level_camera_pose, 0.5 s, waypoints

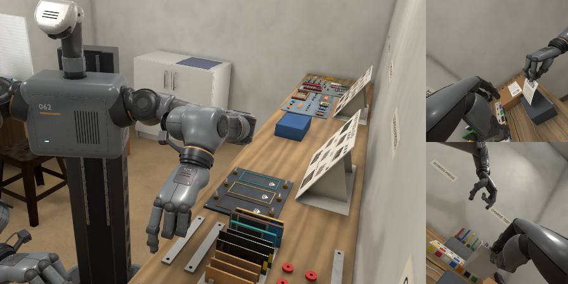R -216 544 458, 70 64 -30, 59 -77 -25, 0, tips 17 37 123, 24 49 124, 6 50 124, -14 43 57. L -51 445 525, -5 98 -16, 31 17 93, 37, tips 17 -9 124, 27 -83 125, 6 -44 75, -13 -40 66. Base. Camera 1574, 3 43 90, 100 -7 0
R446636365570564470559423475000t500500500i500500500m500500500r500500500 L487611381495598484531517593037t500500500i500500500m500500500r500500500 B500500500

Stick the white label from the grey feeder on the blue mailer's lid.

R446634364570564470559423475000t501510497i499493497m500495497 L487611381495598483531517593037t500499500
